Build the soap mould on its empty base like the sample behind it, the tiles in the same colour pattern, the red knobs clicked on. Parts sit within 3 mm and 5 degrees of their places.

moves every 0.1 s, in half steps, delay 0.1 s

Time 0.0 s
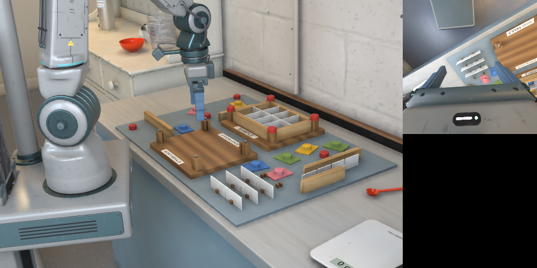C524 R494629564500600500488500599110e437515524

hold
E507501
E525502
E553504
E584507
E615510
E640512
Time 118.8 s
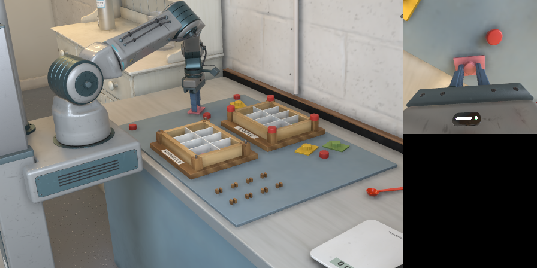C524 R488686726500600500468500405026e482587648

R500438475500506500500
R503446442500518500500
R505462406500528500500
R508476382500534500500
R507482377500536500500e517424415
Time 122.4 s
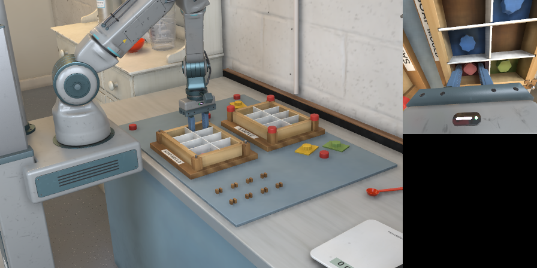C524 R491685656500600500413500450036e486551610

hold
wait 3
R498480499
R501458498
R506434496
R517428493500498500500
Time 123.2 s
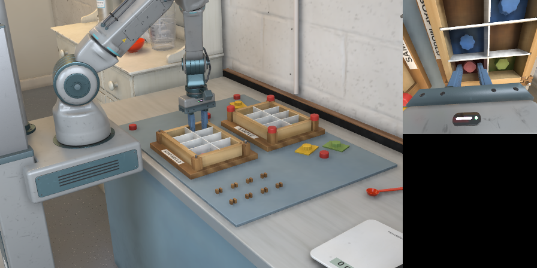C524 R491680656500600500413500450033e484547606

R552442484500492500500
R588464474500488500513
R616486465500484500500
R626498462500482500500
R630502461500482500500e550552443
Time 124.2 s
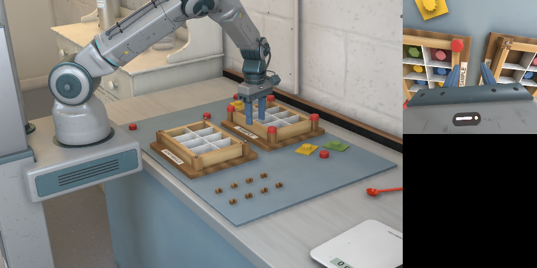C524 R543670639500600500429500430046e499563581

R628504460501482498500
R621508464501482498500
R597528472501486498500
R567548483498490499500
R534550493
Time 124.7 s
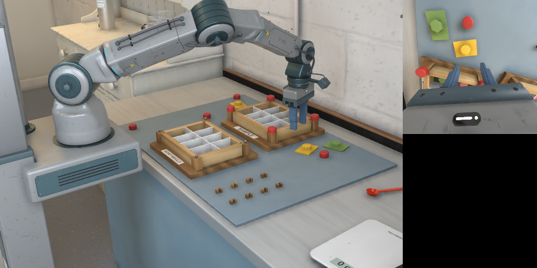C524 R571674630499600501439500421046e507582582

R513538498501498498500
R503520499
hold
R499500502
hold
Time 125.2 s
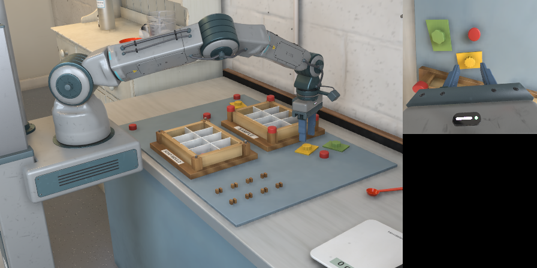C524 R574681629500600500440500420046e508586583

hold
R500516500
R500532500e506526500
R500544500
R500542500
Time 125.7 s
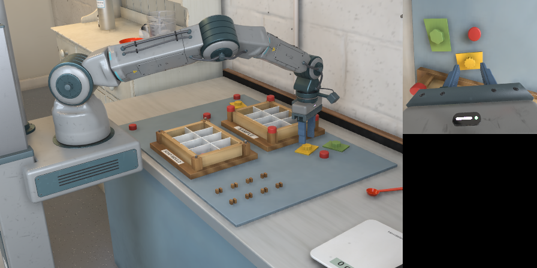C524 R574685629500600500440500420046e508590583

R499528502
R499514502
R500502500
hold
R500500500500500500474
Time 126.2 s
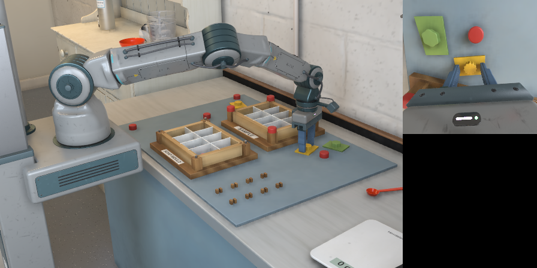C524 R574690629500600500440500420046e509593584

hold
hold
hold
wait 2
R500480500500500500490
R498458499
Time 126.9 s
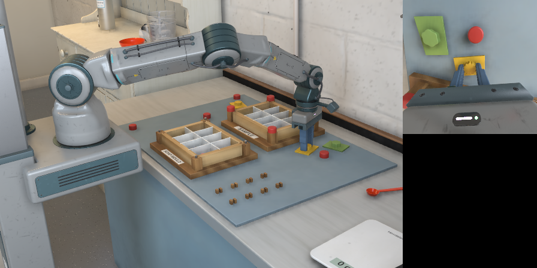C524 R574689630500600500440500420026e509592584

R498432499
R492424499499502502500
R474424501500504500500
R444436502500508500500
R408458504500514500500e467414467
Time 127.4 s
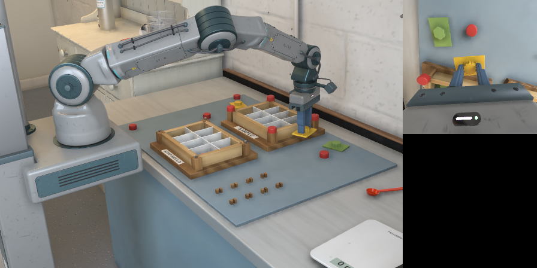C524 R569672630500600500438501422027e505577580

R380480504499520502500e462414470
R365494505499522502500e459416479
R363496505499522502500e455418490
R363498505499522502500e453424501
R363498505499524502500e450428510
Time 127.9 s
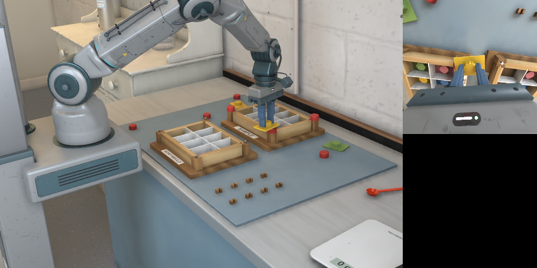C524 R537668631500600500425500434026e494556576

R365496505500522500500
R371498506500522500500
R391508504499518502500
R416520504501514503500
R451530502
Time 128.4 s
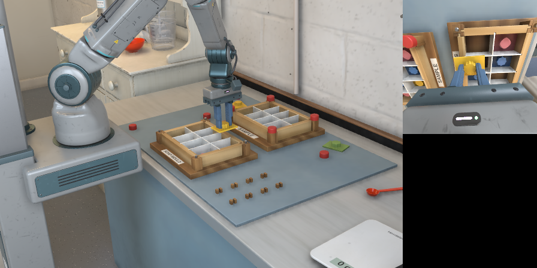C524 R508670633500600500415500448026e483542583

R476528502500504500500
R493520502
hold
hold
hold
